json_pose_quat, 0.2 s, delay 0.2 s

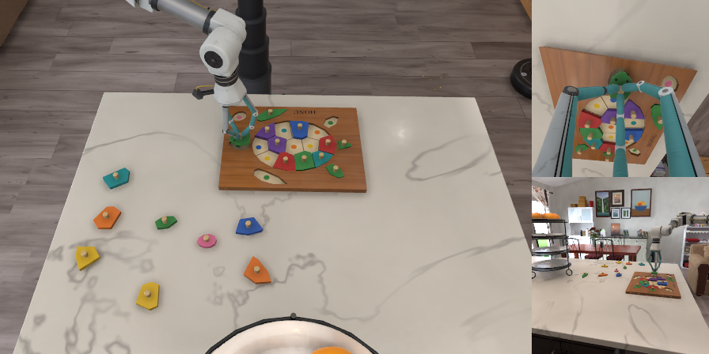R 269 -650 55, 9 4 -99, -2 100 4, 7, tips 0 -8 197, 9 5 198, -9 6 199. Base. Camera 696 -1412 1013, -25 55 -80, 91 41 0
{"arm": {"position": [0.269, -0.650, 0.055], "rotation": [0.047, -0.007, 0.999, 0.021], "gripper": 0.007, "thumb": [0.000, -0.008, 0.197], "index": [0.009, 0.005, 0.198], "middle": [-0.009, 0.006, 0.199]}, "base": [0.000, 0.000, 0.000]}

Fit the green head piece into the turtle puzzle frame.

{"arm": {"position": [0.268, -0.651, 0.052], "rotation": [0.046, -0.010, 0.999, 0.021], "gripper": 0.028, "thumb": [0.000, 0.011, 0.189], "index": [-0.024, -0.006, 0.182], "middle": [0.022, -0.012, 0.181]}}
